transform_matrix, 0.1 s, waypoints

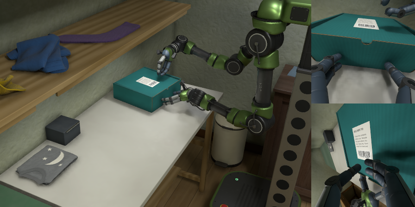R 654 -19 146, 11 69 -72, -12 -71 -70, 8, tips 0 -13 146, 12 12 147, -12 12 147. L 559 45 42, 90 -11 -42, -12 -99 0, 100, tips 0 59 145, 12 -58 146, -12 -58 146. Base. Camera -144 1739 1040, 37 -79 -49, -90 -44 3
right matrix: 0.986 -0.121 0.115 0.654 -0.167 -0.706 0.688 -0.019 -0.002 -0.698 -0.717 0.146; gripper: 0.008; thumb: 0.000 -0.013 0.146; index: 0.012 0.012 0.147; middle: -0.012 0.012 0.147
left matrix: 0.417 -0.119 0.901 0.559 -0.049 -0.993 -0.108 0.045 0.907 0.001 -0.420 0.042; gripper: 0.100; thumb: 0.000 0.059 0.145; index: 0.012 -0.058 0.146; middle: -0.012 -0.058 0.146
base: 0.000 0.000 0.000

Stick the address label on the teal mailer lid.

right matrix: 0.988 -0.111 0.108 0.647 -0.155 -0.712 0.685 -0.036 0.001 -0.694 -0.720 0.164; gripper: 0.014; thumb: 0.000 -0.017 0.146; index: 0.012 0.016 0.147; middle: -0.012 0.015 0.147
left matrix: 0.419 -0.101 0.902 0.564 -0.042 -0.995 -0.092 0.041 0.907 0.001 -0.421 0.042
